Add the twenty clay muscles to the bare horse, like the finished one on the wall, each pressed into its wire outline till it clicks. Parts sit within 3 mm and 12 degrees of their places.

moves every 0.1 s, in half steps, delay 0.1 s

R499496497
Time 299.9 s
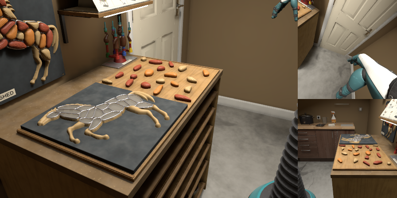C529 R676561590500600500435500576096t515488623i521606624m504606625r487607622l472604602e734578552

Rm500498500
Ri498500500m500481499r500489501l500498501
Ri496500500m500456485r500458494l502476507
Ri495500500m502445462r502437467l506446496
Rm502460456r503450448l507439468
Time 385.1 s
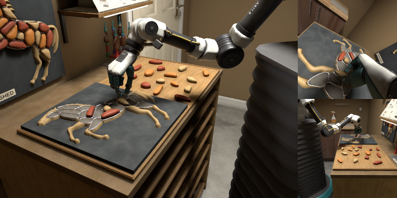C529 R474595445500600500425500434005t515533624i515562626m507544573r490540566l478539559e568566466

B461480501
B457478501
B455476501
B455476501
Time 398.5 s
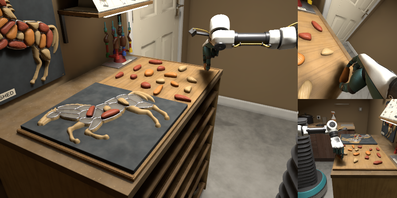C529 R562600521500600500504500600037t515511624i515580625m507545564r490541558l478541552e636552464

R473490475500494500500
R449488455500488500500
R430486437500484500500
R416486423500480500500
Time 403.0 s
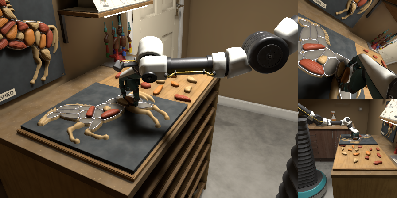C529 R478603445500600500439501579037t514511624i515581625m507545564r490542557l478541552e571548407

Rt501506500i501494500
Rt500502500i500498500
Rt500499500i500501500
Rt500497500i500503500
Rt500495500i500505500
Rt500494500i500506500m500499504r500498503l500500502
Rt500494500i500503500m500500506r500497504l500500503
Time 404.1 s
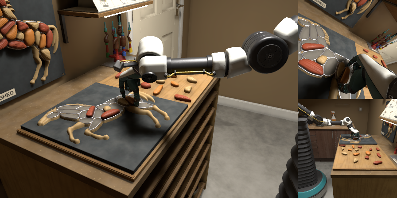C529 R478603446500600500439500579045t515506625i515588625m507544571r490540563l478540557e571549407

R501466496t500499500r500500502
R501470496t500502500l500500501
R501482498t500503500m500500501
hold
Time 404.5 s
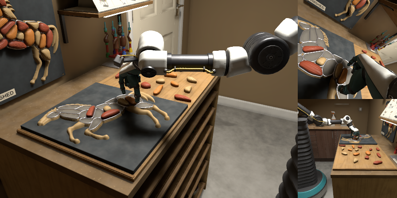C529 R478598445500600500439500579047t515504624i515588625m507544574r490540566l479539559e572549406

hold
hold
R503490497
R503488497
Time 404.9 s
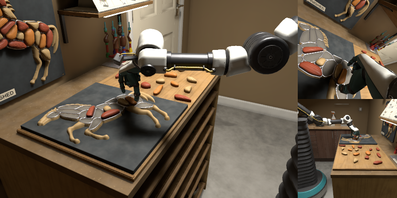C529 R478598445500600500439500579045t515506624i515588625m507544574r490540566l479539560e572549407

R501486496
R500490500502500501500
R495490507508500507500
R492496514515500512500
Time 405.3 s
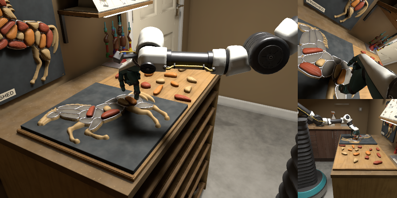C529 R478596446500600500439500579045t515506624i515588625m507544574r490540566l479539560e572549406

R488498519519500516500
R488496519520500514500
R492500514515500510500
R498508506
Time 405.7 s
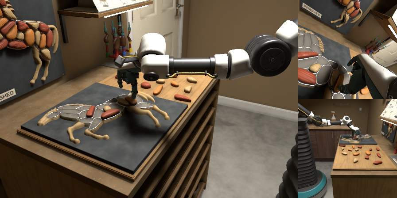C529 R475596450491599512440485579045t515506624i515588625m507544574r490540566l479539560e573550406

R502524501
R500528500
R500510504
R496490511t501503501
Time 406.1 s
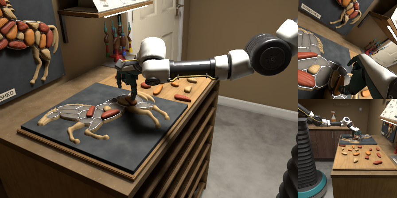C529 R475597450489598514440483578047t514504624i515588625m507544574r490540566l479539560e573550407

R485488527t501503501
R476494534
R484514524t500501500
R497524507
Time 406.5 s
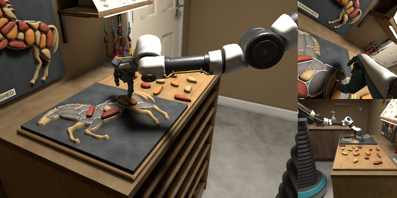C529 R471597455490599513440483578045t515505625i515588625m507544574r490540566l479539560e570546410

R509508493
R514492486
R513490484
R510496485
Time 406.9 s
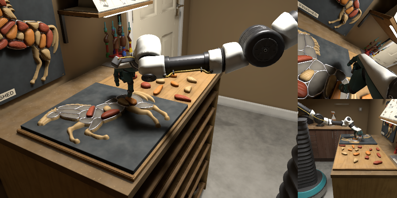C529 R472597455490599513440484578043t515507624i515588625m507544574r490540566l479539560e569545410

R510514487t500499500
R507530492
R507532494
hold
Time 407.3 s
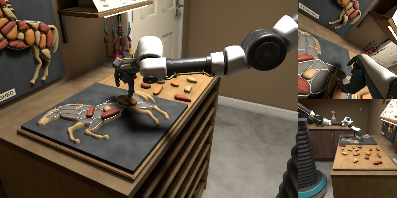C529 R473597453489598514440482578043t514508624i515588625m507544574r490540566l479539560e571547409

Rt501497500
R504530500t501495500
R505518498t502494501
R507504498
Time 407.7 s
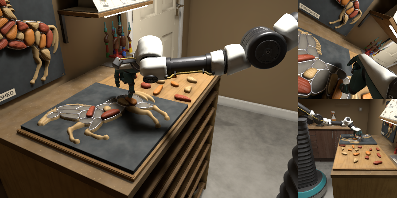C529 R473597453489599513440484578042t514508624i515588625m507544574r490540566l479539560e570546409

R508492497t502494501
R507486494
R510484487498502499500t500494500
R514486480493502495500t500499500
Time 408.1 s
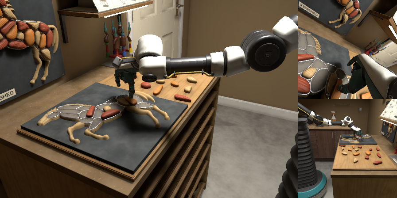C529 R473597453490599513440484578047t516504625i515588625m507544574r490540566l479539560e571548409

R520490471487502490500t499502500
R521496467485502488500t499504500
R520500469485502490500
R518506477488502491500
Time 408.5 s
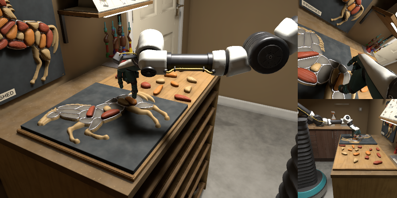C529 R477596448496600505441494580045t515505625i515588625m507544574r490540566l479539560e572549407

R512520485491502495500
R505532491
R502532494
R501520496
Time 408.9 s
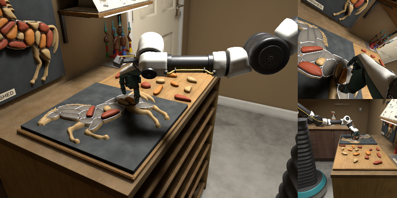C529 R479601445500600500441500581045t515506625i515588625m507544574r490540566l479539560e572549406

R503506499500500500500
R503500499
Rt501500499
hold
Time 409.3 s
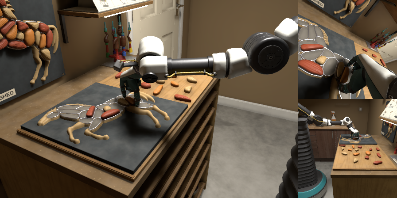C529 R479603445500600500441500581044t514506625i515588625m507544574r490540566l479539560e572549407

hold
Rt500505500i500495500
Rt500506500
Ri500495500
Rt500500501i500495500
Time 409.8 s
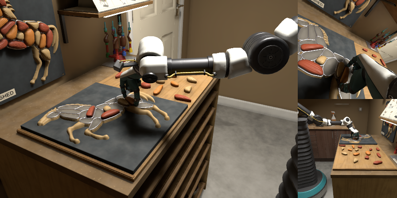C529 R479603445500600500441500581038t515510624i515583625m507544574r490540566l479539560e572549407

Rt500504500i500497500m500500499r500500499l500500499
Rt501508500i501494500m500500497r500500497l500500497
Rl501500497
R501492496t501508499i501493499m500500497r500500497
R501488498m500500497r500500497l501501498
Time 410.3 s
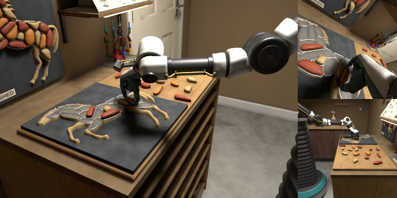C529 R479603445500600500441500581036t515511624i515581626m507544572r490540563l479539557e572549407

R501482498m500500497l500500498
R501468498t501508500i500492500m500500497r500500497l500500498
R503456497t501508500i500494500m500500497l500500498
R503458497t499497501i499504501m500500506r500500503l500500502
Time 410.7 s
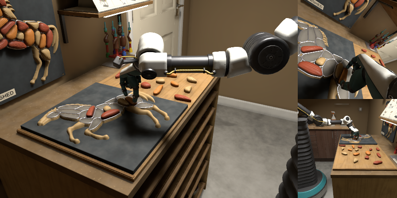C529 R479599445500600500441500581026t516518624i516574625m507544568r490540560l479539554e572549406

R503472497t499495500m500500506
Rm500500506r500500503
Rr500500502l500500502
Rr500500502
R506496502t500495500i500505499r500500502l500500502
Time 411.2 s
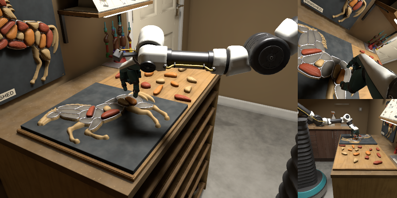C529 R479595445500600500441500581031t515515624i515579626m507543574r490540564l478539557e572549406

R515492510r500500502
R529490526500502500500i500504500
R548488547500504500500
R568488567501506498500
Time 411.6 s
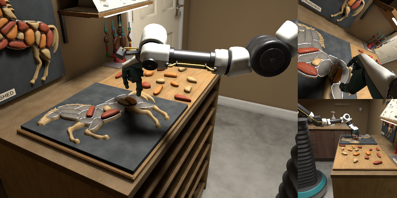C529 R482594448500600500442500581039t515510624i515584625m507543574r490540566l478539559e574551407

R580488580500506500500
R586490587500506500500
R586496587500506500500
R587504585
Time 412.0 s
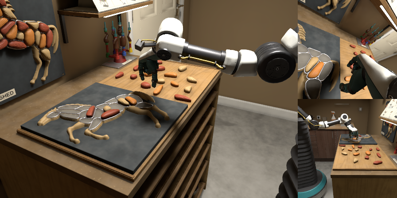C529 R497593464500600500445500584039t515510624i515584626m507543574r490540566l478539559e583559416

R585514584501506498500
R583522584
R577524577500506500500
R568522567502506501500
